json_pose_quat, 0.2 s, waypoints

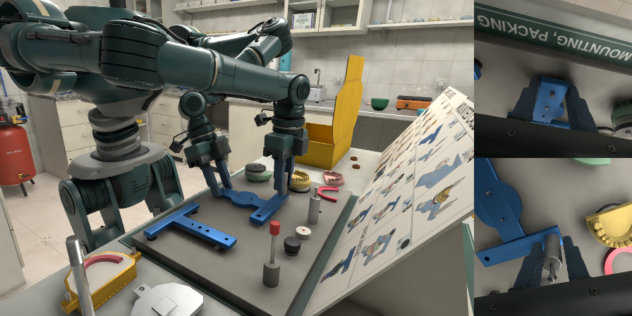R 488 53 64, 0 0 -100, 11 99 0, 27. L 355 -2 34, 42 0 -91, 1 100 0, 36. Base. Camera 696 -471 317, -51 79 -33, 84 54 2
{"right": {"position": [0.488, 0.053, 0.064], "rotation": [0.000, -0.053, -0.999, 0.000], "gripper": 0.027}, "left": {"position": [0.355, -0.002, 0.034], "rotation": [0.216, 0.003, 0.976, -0.002], "gripper": 0.036}, "base": [0.000, 0.000, 0.000]}

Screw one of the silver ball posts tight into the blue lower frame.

{"right": {"position": [0.488, 0.052, 0.065], "rotation": [0.000, 0.176, -0.984, 0.000]}, "left": {"rotation": [0.211, 0.003, 0.977, -0.005], "gripper": 0.030}, "base": [-0.001, 0.000, 0.000]}
